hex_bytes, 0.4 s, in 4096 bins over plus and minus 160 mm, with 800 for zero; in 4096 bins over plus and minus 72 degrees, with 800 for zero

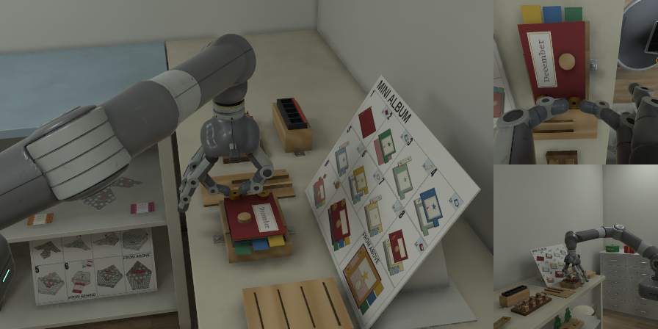R -47 677 1014, 0 100 0, -100 0 -6, 15, tips 0 -23 158, 30 100 173, 0 15 161, -30 101 173. Base. Camera 746, -2 52 86, 100 3 0

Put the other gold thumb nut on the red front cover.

7FF7FE82E800800800FF2800800800800800800800800800800800800800800800
